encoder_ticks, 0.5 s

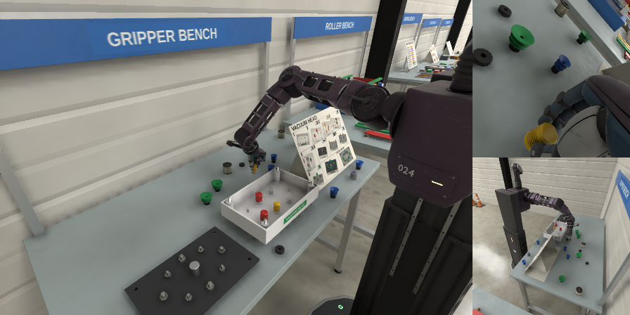R joints 30 98 -80 89 -101 73 -25, 144 -595 79, 0 0 -100, -91 -41 0, 15, tips 13 24 105, 20 52 105, 5 51 106, -8 33 52, -17 33 47. Torso joints 745. Base. Camera 691 189 635, -44 -76 -47, -86 51 -3
2384,3166,1137,3062,897,2874,1769,15,13,24,105,20,52,105,5,51,106,-8,33,52,-17,33,47,745,0,0,2048

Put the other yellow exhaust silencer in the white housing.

2426,3223,1127,3251,722,2877,1727,1,14,36,101,19,47,104,5,45,103,-8,34,49,-17,33,45,745,0,0,2048
